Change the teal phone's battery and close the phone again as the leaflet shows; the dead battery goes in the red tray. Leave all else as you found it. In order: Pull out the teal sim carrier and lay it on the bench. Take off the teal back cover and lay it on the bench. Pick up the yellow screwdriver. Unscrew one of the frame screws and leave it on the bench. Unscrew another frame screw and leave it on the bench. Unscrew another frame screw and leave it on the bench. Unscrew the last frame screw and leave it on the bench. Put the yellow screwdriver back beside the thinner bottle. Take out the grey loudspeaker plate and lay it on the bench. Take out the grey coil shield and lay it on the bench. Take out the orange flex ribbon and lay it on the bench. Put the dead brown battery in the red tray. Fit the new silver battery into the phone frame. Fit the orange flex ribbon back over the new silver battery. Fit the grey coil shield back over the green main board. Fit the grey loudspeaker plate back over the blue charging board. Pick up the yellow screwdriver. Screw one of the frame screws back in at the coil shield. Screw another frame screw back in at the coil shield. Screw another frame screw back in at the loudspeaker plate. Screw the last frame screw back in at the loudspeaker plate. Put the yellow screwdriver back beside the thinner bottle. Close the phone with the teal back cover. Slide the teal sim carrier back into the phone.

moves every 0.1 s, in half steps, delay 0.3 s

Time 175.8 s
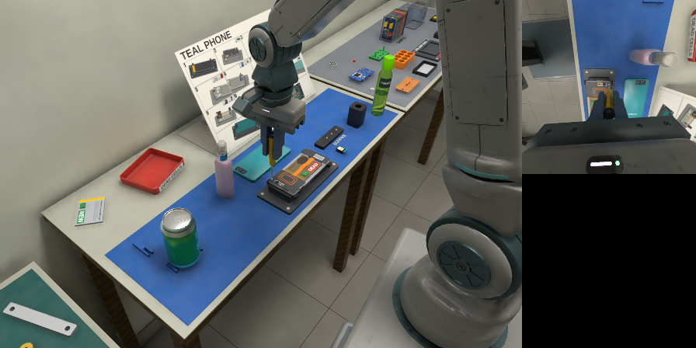C541 R511631410500600500430500571014e553514359

R500500503499626498500
R498500501502626499500
R501500502502626499500
R501500502500628500500
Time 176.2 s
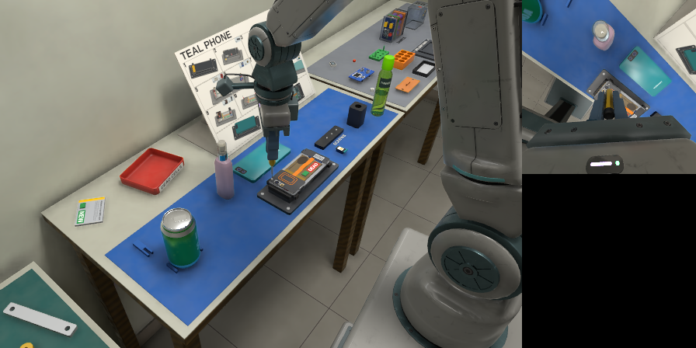C541 R511631411500600500512500599014e549514357

R503500500499628498500
R503500500499626498500
R503500500500626500500
R503500500500626500500
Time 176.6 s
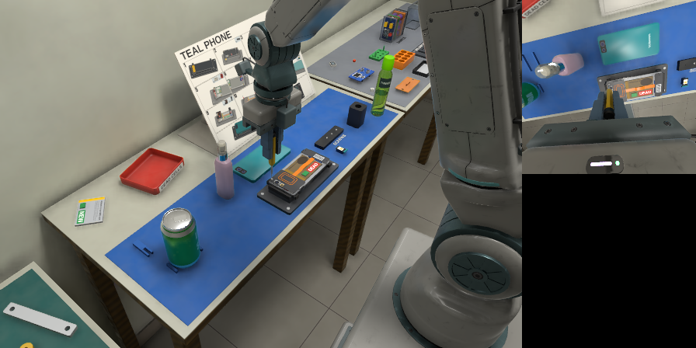C541 R511631411500600500585500552014e546515354

R503500500500626500500
R500500500499626498500e473506478
R502500499499628498500
R500500497500626497500
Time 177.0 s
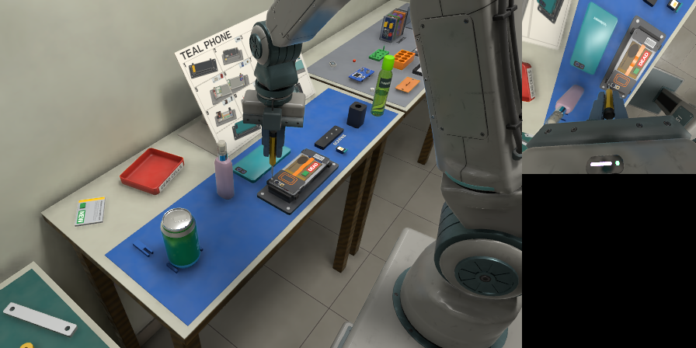C541 R511631411500600500594500467014e543515352

R502500499502626499500
R502500499502626499500
R500500497500628500500
R500500497499626498500
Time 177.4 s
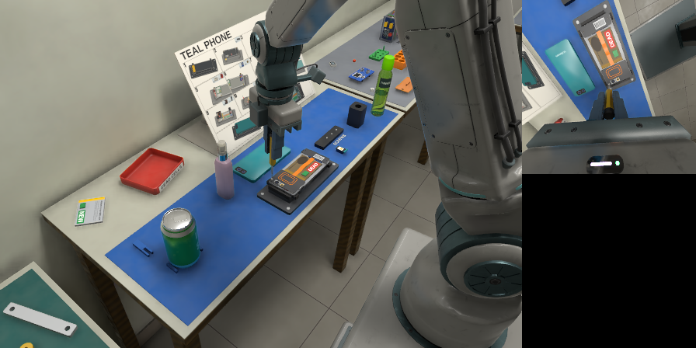C541 R512631411500600500533500406014e537517347

R499500498499626498500
R499500498499626498500
R499502498499618498500e432538461
R499506498500576500500
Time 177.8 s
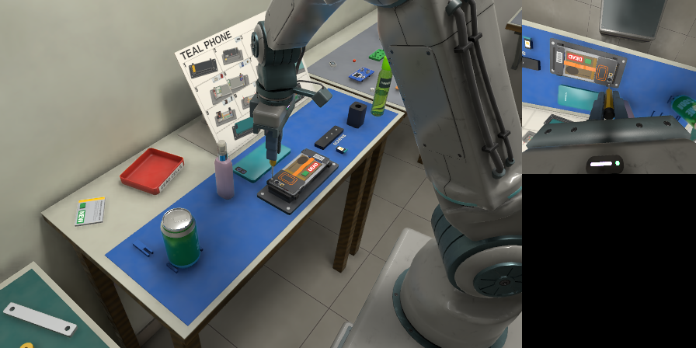C541 R512631411500600500446500416014e530520342

R497510500502522499500
R503506503500458500500
R504502505500408500500
R503502503503380500500
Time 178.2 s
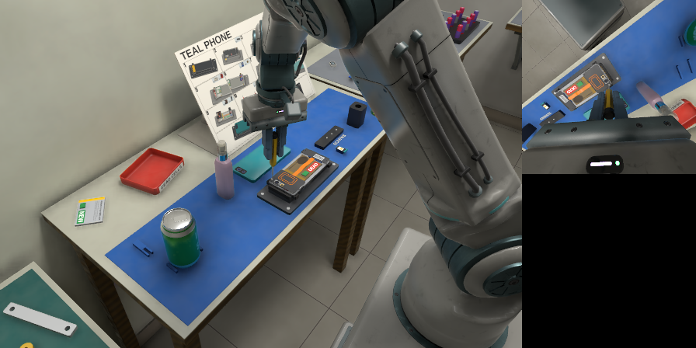C541 R511631410500600500406500467014e521525337

R503502503503374500500
R504502505501374502500
R502502506501374502500
R501502504501374502500
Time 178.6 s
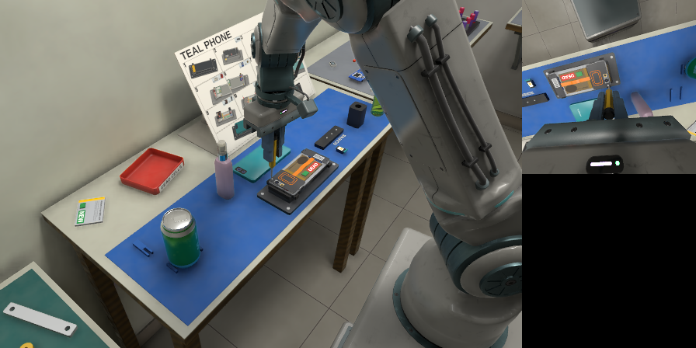C541 R511632410500600500443500418014e529520342

R501502504503374500500
R500502506503374500500
R500502506501374502500
R498502504501374502500
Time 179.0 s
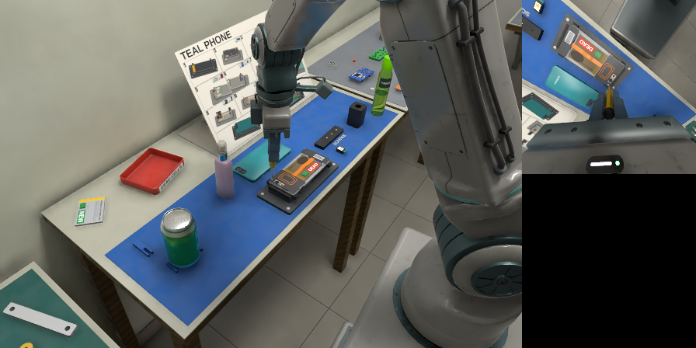C541 R512632411500600499537499407014e536517348

R498502504501372502500
R497502503503372503500
R497502503503374503500
R497502503503374503500
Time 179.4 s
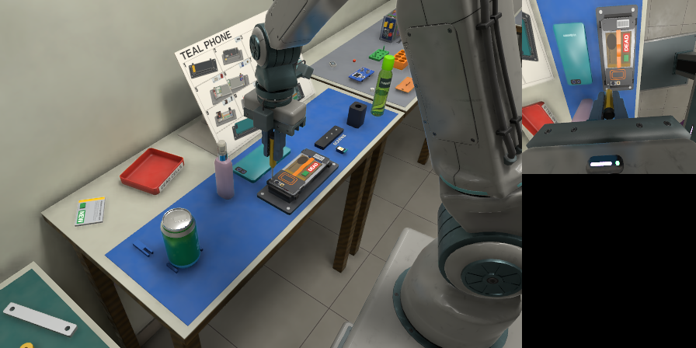C541 R511632411500600499591499458014e542516352

R497502503501374502500
R498502501501374502500
R498502501503374500500
R498502501504374502500
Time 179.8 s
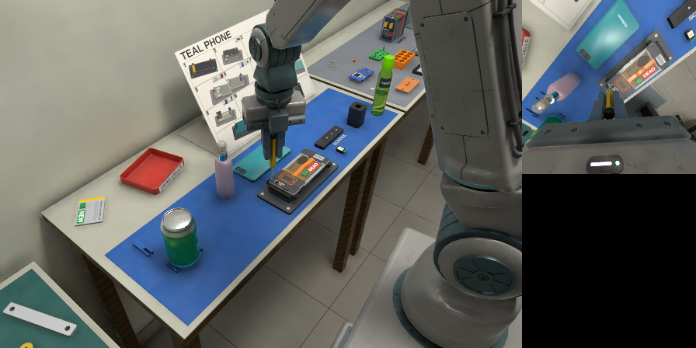C541 R511632411500600499590500544014e546515355

R498502501501374502500
R500502500501374502500
R501502502501374502500
R501502502504374502500
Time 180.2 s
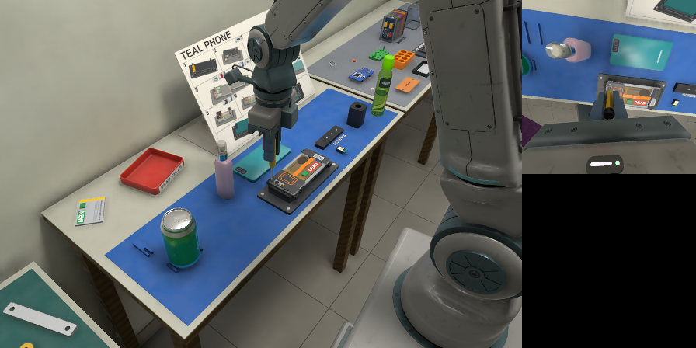C541 R511632410500600499524501597014e549515358

R501502502501374502500
R498502501501372502500
R498502501501372502500
R498502501503374503500
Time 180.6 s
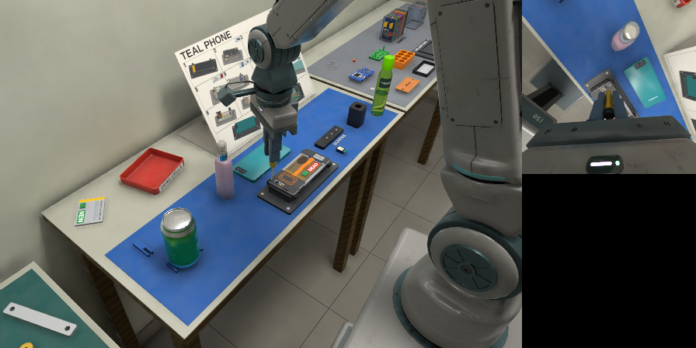C541 R511632410500600499441501581014e552514360

R498500501501382504500
R498496501500422503500
R498490501500466503500
R497484500
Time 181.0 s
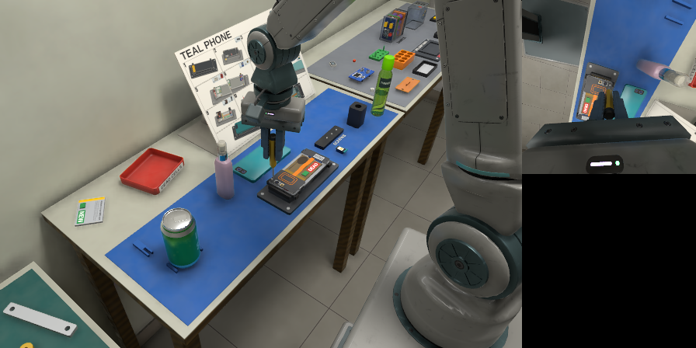C541 R511632410501600500400501507014e555514362

R499484498
R500490500
hold
hold
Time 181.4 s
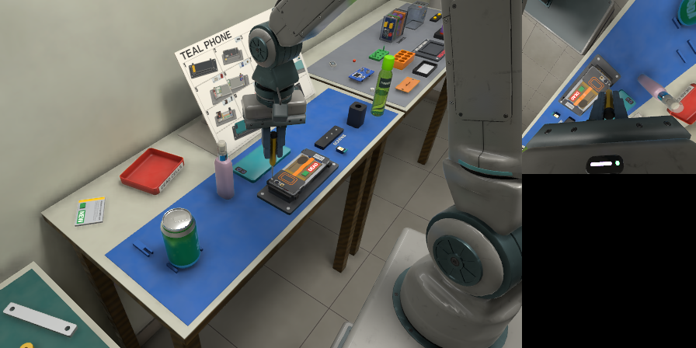C541 R511630410500600500402500483014e557514361

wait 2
R500502500
R500504500500508500500
R498504501500550500500
R497502500500596500500
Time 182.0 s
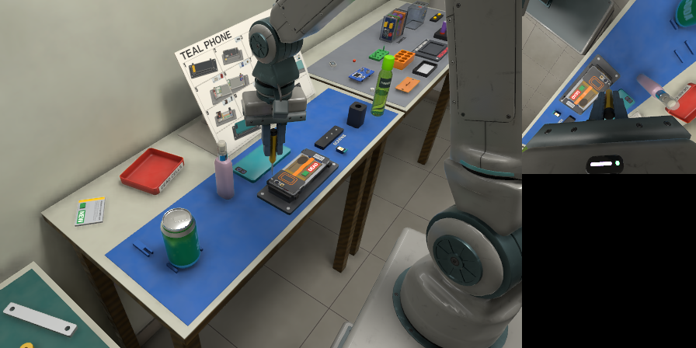C541 R511630410500600500402500483014e557514361

R497500500502622499500
R498500501502626499500
R498500501500626500500
R500500503499626498500
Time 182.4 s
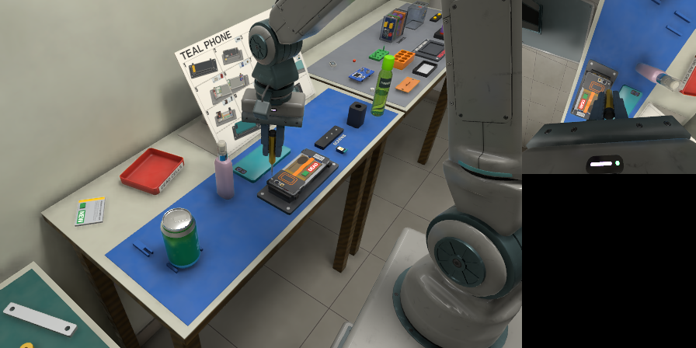C541 R511630410500600500407500537014e555514360

R498500501499626498500
R500500503500626500500
R500500503500626500500e481502484
R501500502500626500500
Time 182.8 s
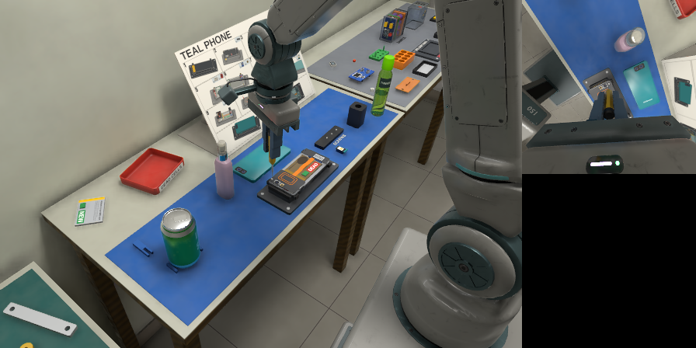C541 R510630411500600500471500596014e552514359

R501500502499626498500
R503498503499618498500
R501498502500578500500
R500500500
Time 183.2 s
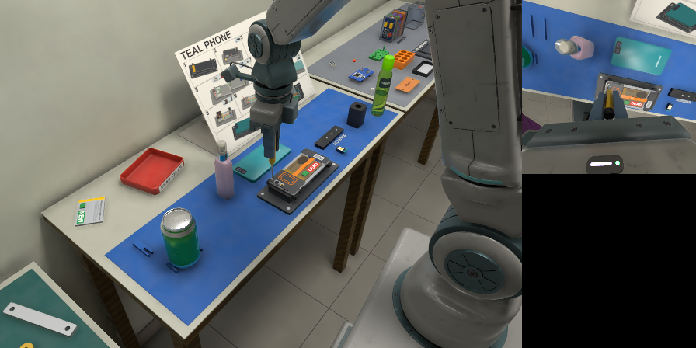C541 R511630411500600500556500583014e549514356

hold
R500500500500500500500
R500500500
hold
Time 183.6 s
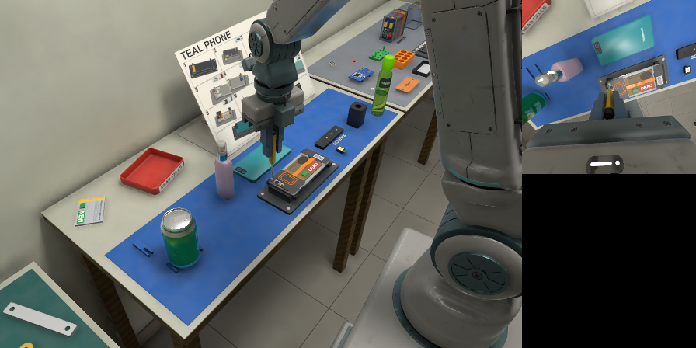C541 R511630411500600500581500559014e548514355

hold
R500504500
R499508498
R499508498
R500506500
R500506500
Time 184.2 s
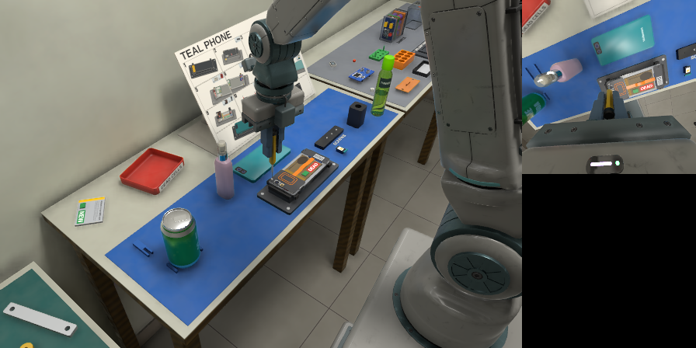C541 R511631411500600500581500559014e548515355

R500506500500492500500
R499504498500452500500
R497504497500408500500
R499504496500384500500
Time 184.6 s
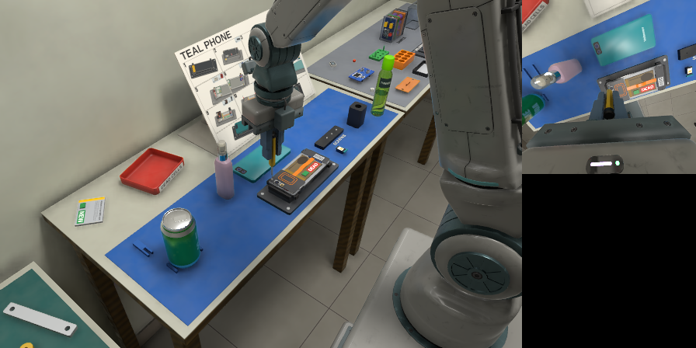C541 R511632411500600500578500563014e547515356

R499504496500378500500
R500504497498376501500
R500504497498376501500
R500504497500376500500
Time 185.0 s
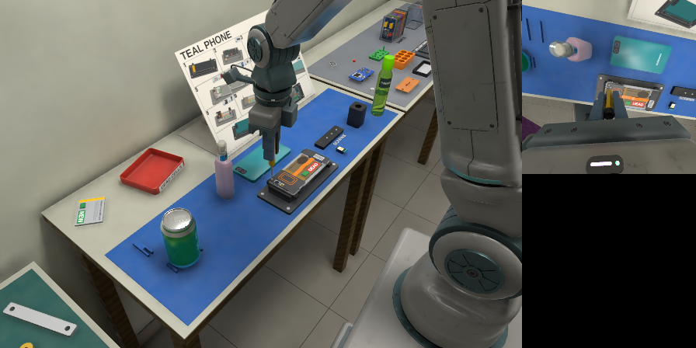C541 R510632411500600501520499598014e550515358

R500504497500376500500
R502504499500376500500
R502504499498384501500
R502504499501424502500
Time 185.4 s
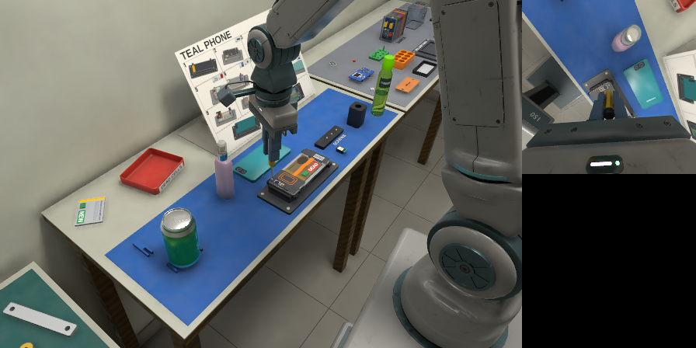C541 R510632410500600500439500579014e553514360

R500504500501468502500
R500504500
hold
hold
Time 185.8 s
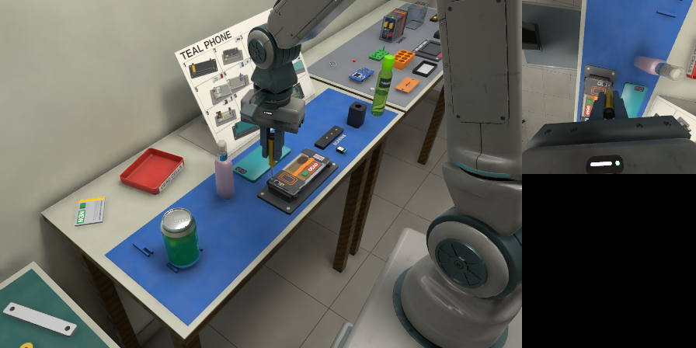C541 R511632410500600500406500535014e555514361

R500498500
R500492500
R500488500
R500486500
R500490500
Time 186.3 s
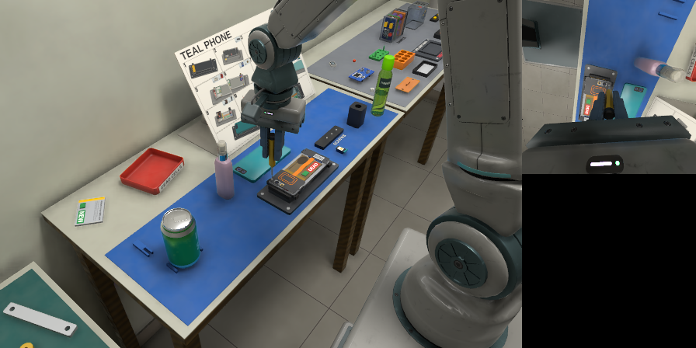C541 R511632410500600500406500535014e555514361

hold
hold
hold
R500504500
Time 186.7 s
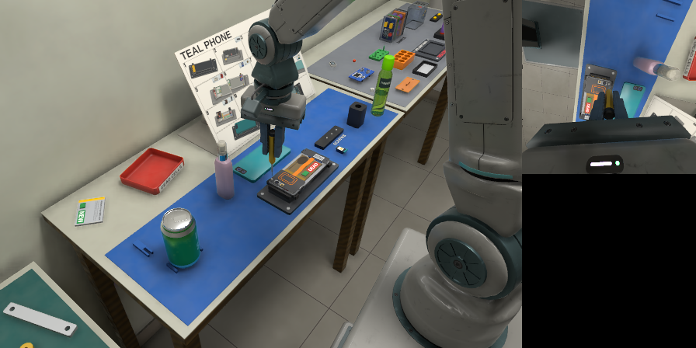C541 R511629410500600500406500535014e556514360

R498506501500508500500
R498504501500548500500
R498502501500594500500
R498500501499618498500
R498500501499624498500
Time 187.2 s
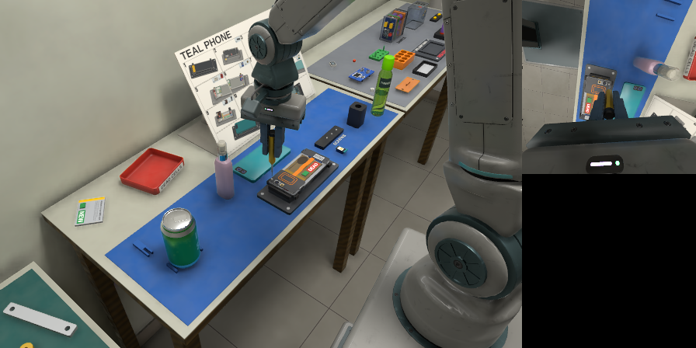C541 R510630410500600500408500539014e555514360

R498500504499624498500
R500500503502624499500
R500500503500626500500
R501498502500626500500
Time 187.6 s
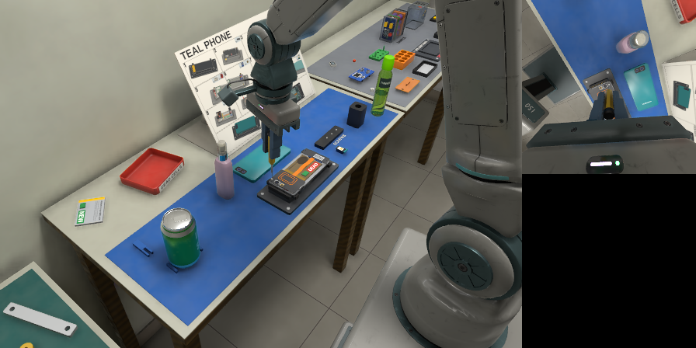C541 R510630410500600500466500594014e553514359

R503498503500624500500
R503500503499624498500
R501500502499624498500e478502487
R501500502500626500500
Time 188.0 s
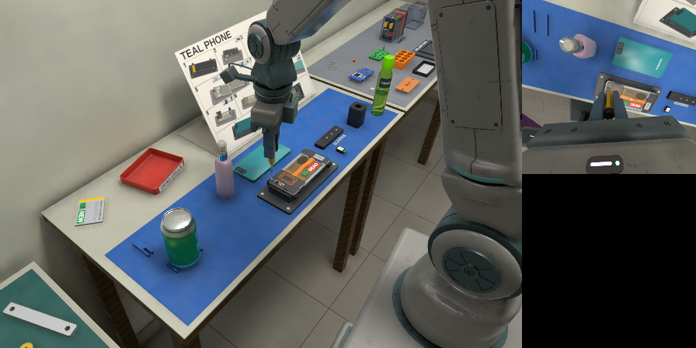C541 R510630411500600500552500586014e550514356

R503500500502626499500
R506500500499624498500
R504500499499624498500
R502500499500624500500
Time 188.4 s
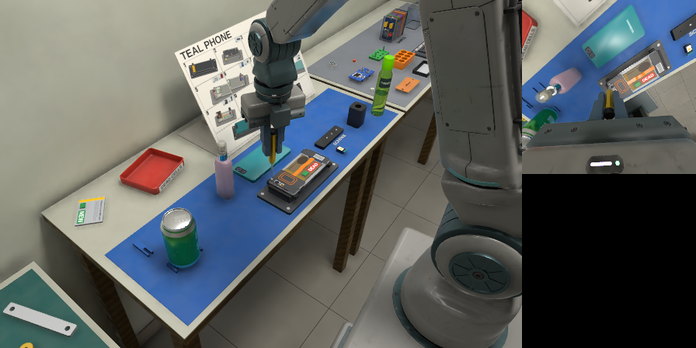C541 R511630411500600500599500514014e546514354

R503500497502626499500
R503500497500626500500
R502500496499624498500
R500500497499624498500
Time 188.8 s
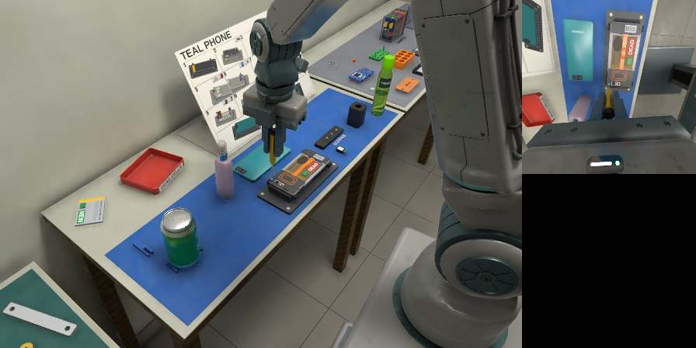C541 R511630411500600500574500433014e543515351

R499500498499624498500e468510475
R500500497502626499500
R499500496502626499500
R497500497499624498500
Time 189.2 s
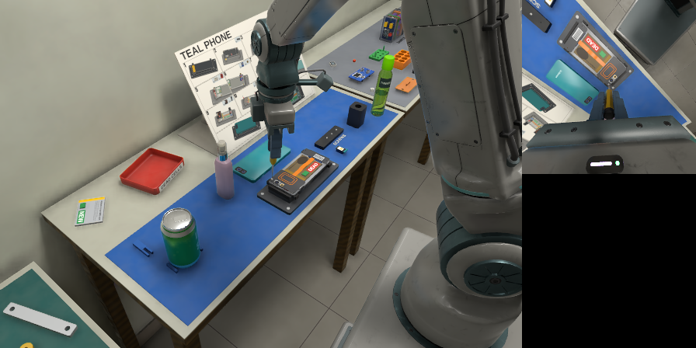C541 R512630411500600500495500400014e538516347

R499502498499624498500e431534459
R499502498499616498500e398558440
R496500498502576499500e417552450
hold
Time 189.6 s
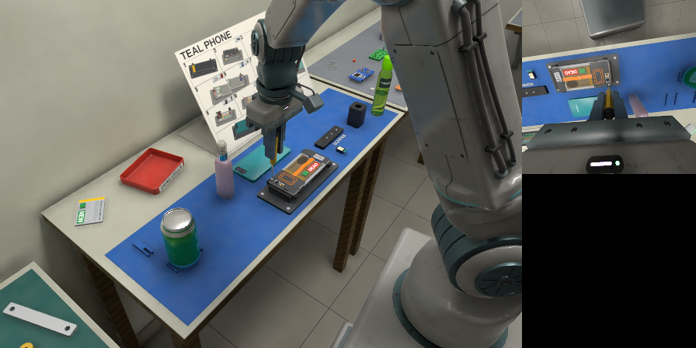C541 R512630410500600500419500441014e529520341

hold
hold
R499500498500500500500
hold
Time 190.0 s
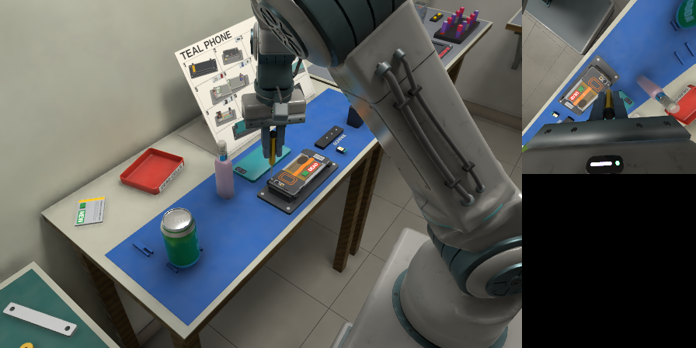C541 R511630410500600500402500482014e519527334

hold
R500502500e492508499
R501506502e485512497
R500508500e482516497
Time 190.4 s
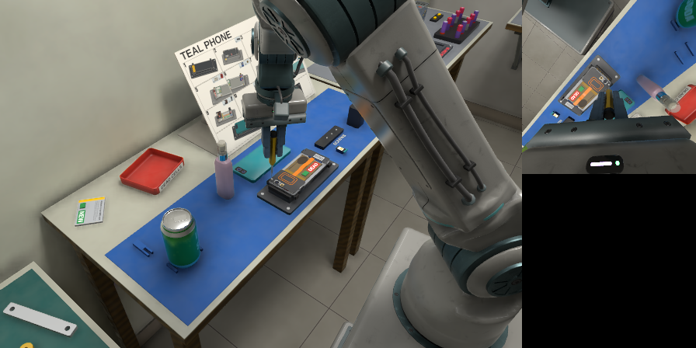C541 R511630410500600500402500482014e519527334

R500506500e483514496
R500506500e483516496
R500506500500492500500e480516496
R500506500498452501500e498502504
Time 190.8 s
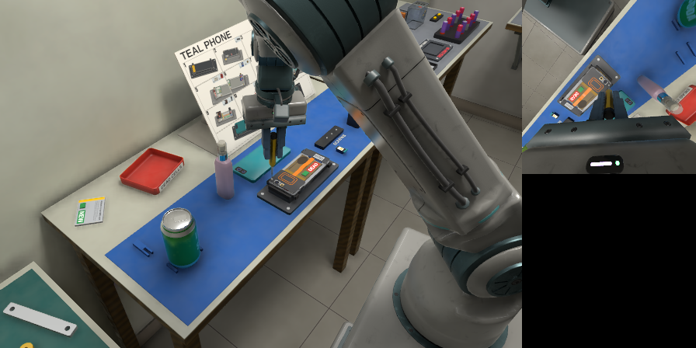C541 R511631410500600500402500482014e515529333

R501506502498406501500
R501506502500380503500e557458536
R501506502500374503500
R501506502500374503500
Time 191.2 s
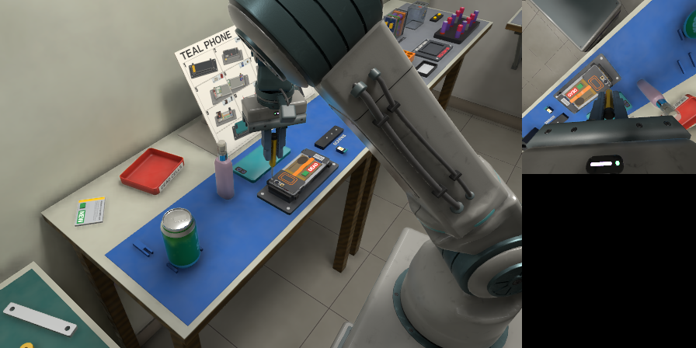C541 R512631410501600500412501452014e516529334

R500506503500374503500
R500506503500372503500
R500506503500372503500
R497506503501374502500
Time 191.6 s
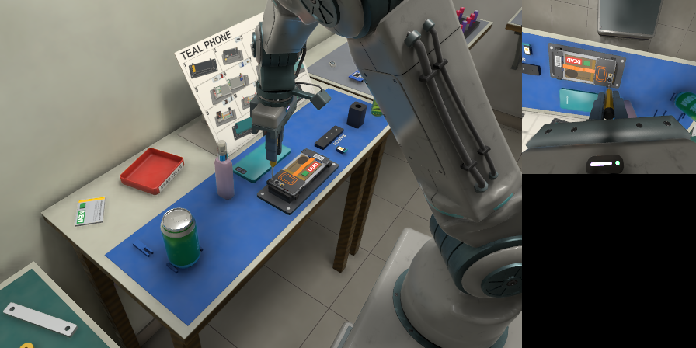C541 R512631411500600500492500400014e527522341

R497506503501374502500
R497506503500374500500
R496506501498372501500
R496506501500372503500
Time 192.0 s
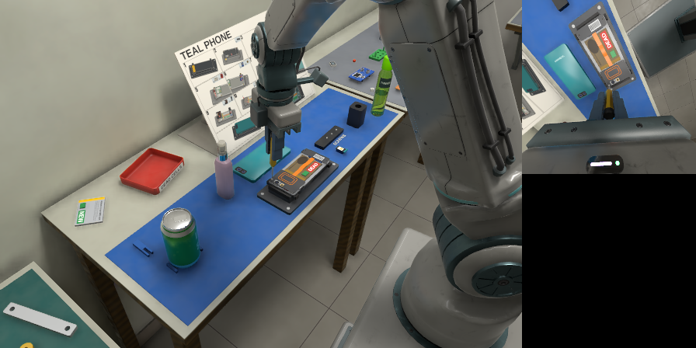C541 R512632411500600500572500431014e535518347

R497506500500374503500
R496506498500374503500
R496506498500374500500
R496506498500374500500
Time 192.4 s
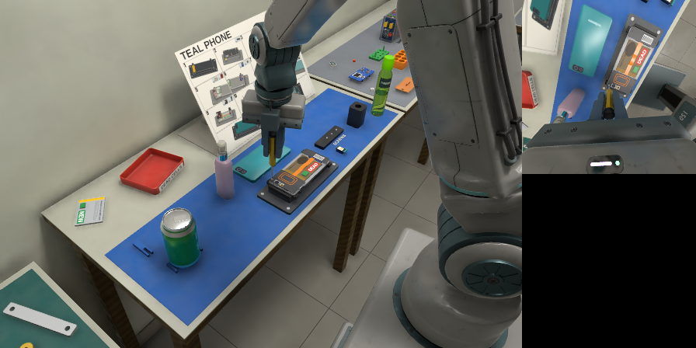C541 R511632412500600500599500512014e541516351

R497506497500374500500
R499506498500372503500
R499506498500372503500
R499506498498374501500
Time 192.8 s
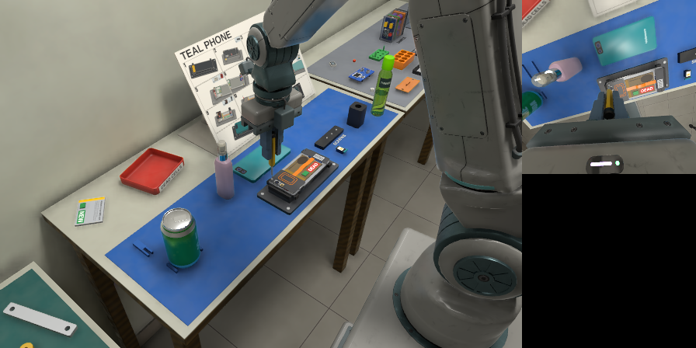C541 R510632411501600500563500578014e545515354

R499506496500374500500
R500504497501374502500
R502504496501374502500
R503504497500374503500
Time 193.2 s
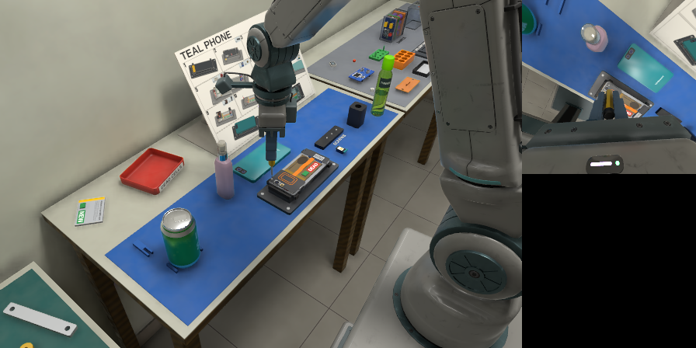C541 R510632411500600500479500598014e549515357

R502504499500380500500
R502504499500422500500
R500504500500468500500
hold
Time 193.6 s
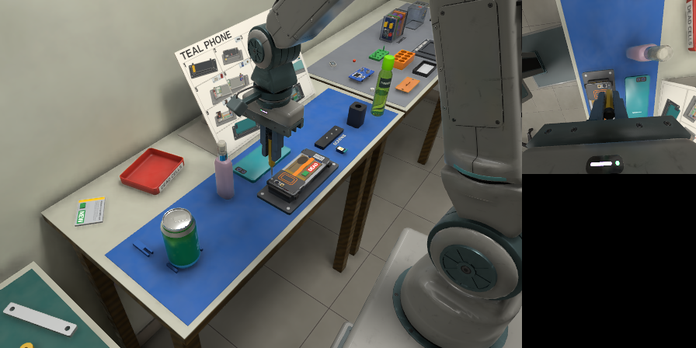C541 R511632410500600500412500547014e552514359

hold
hold
R500500500
R500494500
R500488500
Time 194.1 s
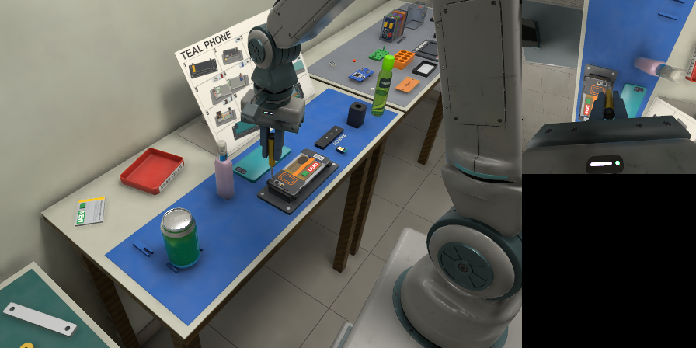C541 R511632410500600500406500535014e553514360

R500484500
hold
R500496500
hold
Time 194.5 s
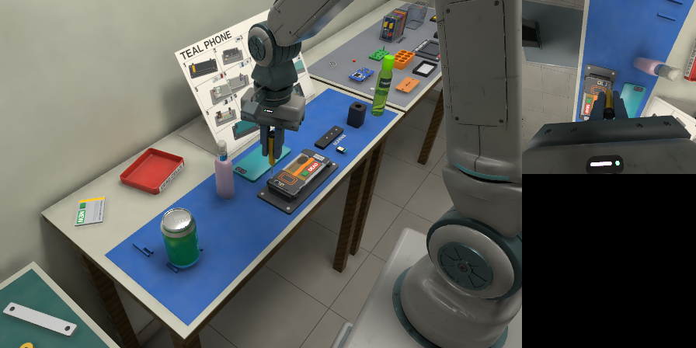C541 R511630410500600500406500535014e554514359

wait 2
R504498505500508500500
R508494512500518500500
R515488521500536500500
R522484529500552500500
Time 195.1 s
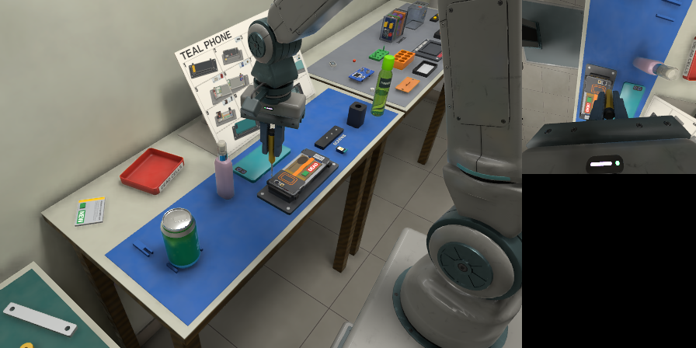C541 R511629410500600500406500535014e554514359

R528482536500568500500
R531484542500578500500e494502502
R533490545499584498500
R533496545502584499500
